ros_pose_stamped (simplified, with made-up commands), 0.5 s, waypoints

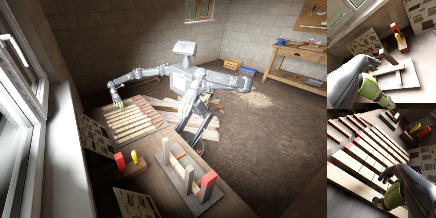R 560 -321 82, 0 0 -100, 9 100 0, 44, tips 15 17 124, 24 76 125, 6 76 125, -10 41 66, -21 39 60. L 386 379 362, 0 0 -100, -97 -26 0, 96, tips 15 12 123, 21 -106 124, 4 -106 125, -13 -107 122, -28 -104 102. Base. Camera 898 888 896, -46 -66 -59, -81 59 -3
right_pose: {position: {x: 0.5599, y: -0.3206, z: 0.0823}, orientation: {x: -0.043, y: -0.999, z: -0.002, w: 0.002}}
right_gripper: {position: 0.0436}
right_thumb: {thumb_x: 0.0150, thumb_y: 0.0172, thumb_z: 0.1243}
right_index: {index_x: 0.0236, index_y: 0.0756, index_z: 0.1252}
right_middle: {middle_x: 0.0059, middle_y: 0.0760, middle_z: 0.1249}
right_ring: {ring_x: -0.0098, ring_y: 0.0407, ring_z: 0.0664}
right_little: {little_x: -0.0212, little_y: 0.0389, little_z: 0.0597}
left_pose: {position: {x: 0.3859, y: 0.3793, z: 0.3618}, orientation: {x: -0.793, y: 0.610, z: 0.003, w: 0.000}}
left_gripper: {position: 0.0960}
left_thumb: {thumb_x: 0.0150, thumb_y: 0.0120, thumb_z: 0.1231}
left_index: {index_x: 0.0211, index_y: -0.1056, index_z: 0.1242}
left_middle: {middle_x: 0.0040, middle_y: -0.1062, middle_z: 0.1253}
left_ring: {ring_x: -0.0126, ring_y: -0.1069, ring_z: 0.1215}
left_little: {little_x: -0.0282, little_y: -0.1044, little_z: 0.1022}
base: {forward: 0.0000, left: 0.0000, turn_left: 0.000}

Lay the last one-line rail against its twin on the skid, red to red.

right_pose: {position: {x: 0.5602, y: -0.3173, z: 0.0832}, orientation: {x: -0.045, y: -0.999, z: -0.001, w: 0.003}}
right_gripper: {position: 0.0438}
right_thumb: {thumb_x: 0.0152, thumb_y: 0.0168, thumb_z: 0.1243}
right_index: {index_x: 0.0236, index_y: 0.0755, index_z: 0.1251}
right_middle: {middle_x: 0.0060, middle_y: 0.0760, middle_z: 0.1254}
right_ring: {ring_x: -0.0099, ring_y: 0.0407, ring_z: 0.0659}
right_little: {little_x: -0.0209, little_y: 0.0388, little_z: 0.0597}
left_pose: {position: {x: 0.3863, y: 0.3834, z: 0.3604}, orientation: {x: -0.791, y: 0.612, z: 0.004, w: 0.000}}
base: {forward: -0.0009, left: -0.0108, turn_left: 0.000}
